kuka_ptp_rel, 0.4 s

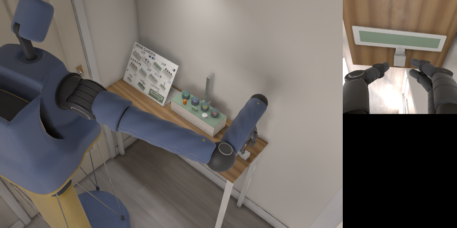R joints 20 76 -25 84 -83 -19 101, 587 -826 89, 2 -10 -99, 97 -22 4, 52, tips 0 -38 177, 15 37 178, -15 36 178. Torso joints 825. Base. Camera -535 -935 1441, 61 32 -72, 47 -88 0

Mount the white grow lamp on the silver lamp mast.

PTP_REL {A1 6.47, A2 0.19, A3 -8.47, A4 -1.73, A5 0.18, A6 1.27, A7 1.29}
